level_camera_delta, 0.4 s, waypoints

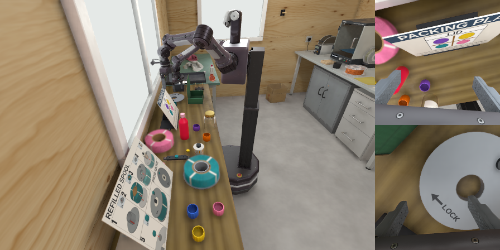R -142 735 1772, 0 100 0, -68 0 -74, 92. L -171 482 1279, 0 100 0, 29 0 96, 110. Base. Camera 1675, -4 55 84, 100 7 0

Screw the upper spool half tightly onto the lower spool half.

R498562499500499501500 L500500499 B500500500
